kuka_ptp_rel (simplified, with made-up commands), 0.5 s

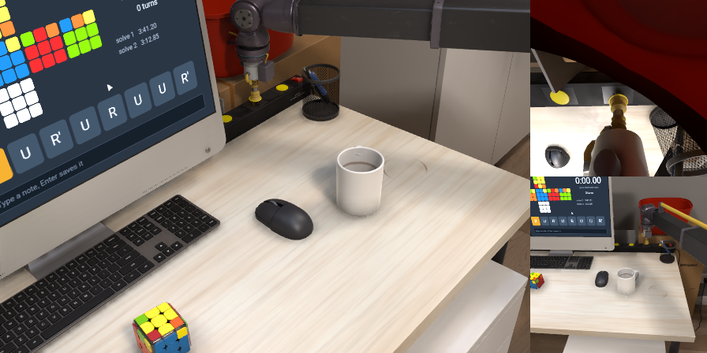R joints -25 88 228 228 0 -88 13, 898 397 51, 0 0 -100, 21 -98 0, 0. Torso joints 519. Camera 51 1211 698, 58 -57 -59, -72 -69 -5

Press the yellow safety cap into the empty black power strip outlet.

PTP_REL {A1 0.06, A2 -0.30, A3 0.0, A4 0.0, A5 0.01, A6 0.28, A7 -0.06}
